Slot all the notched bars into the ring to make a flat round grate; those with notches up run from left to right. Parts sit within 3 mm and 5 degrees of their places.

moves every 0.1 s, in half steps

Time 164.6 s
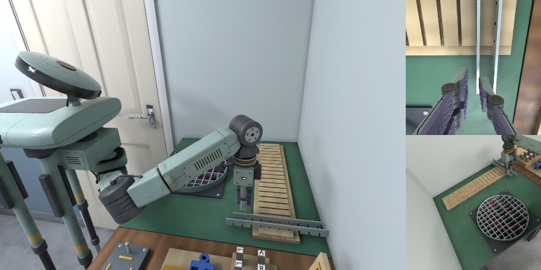C525 R526625387500600501475501403015e444597366

R509504489498500499500
hold
R502500501
hold
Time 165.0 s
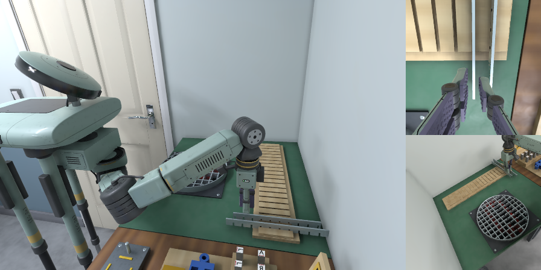C525 R527626385500600500475500403015e445598366

R504500498
R522500495
R545502490
R564504486500498500500
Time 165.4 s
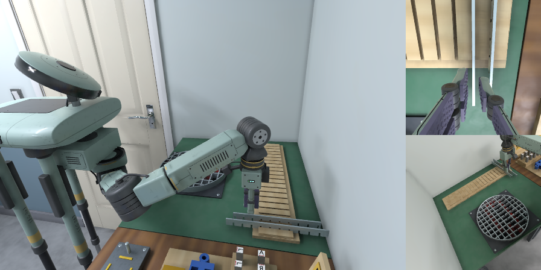C525 R532626384500600500475500403015e449598369

R575504482
R574510484
R560518488
R535526493
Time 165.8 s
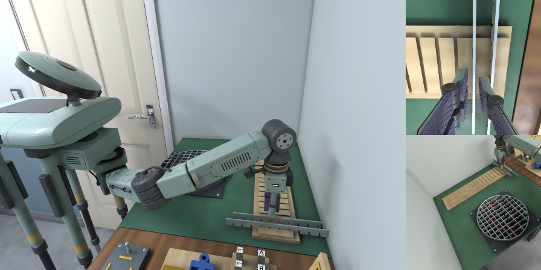C525 R546628380499600501476500403015e462598378

R514528496
R501520498
R500510500
hold
